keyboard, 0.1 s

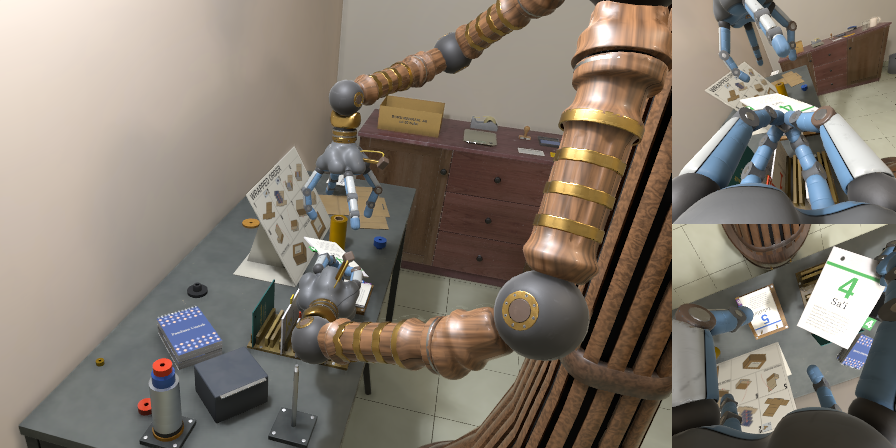R 58 604 1227, 3 99 -14, -98 0 -21, 119, tips 0 -69 179, 145 0 157, 0 69 179, -143 0 160. L 49 651 1027, 14 11 98, 89 -44 -8, 5, tips 0 12 177, 11 1 177, -1 -12 177, -12 0 177. Base. Camera 878, 3 46 89, 100 -7 0

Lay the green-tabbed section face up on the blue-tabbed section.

R> a10 f1 s18 q8 x1 L> a4 f1 w7 i1 q2 l4 x5
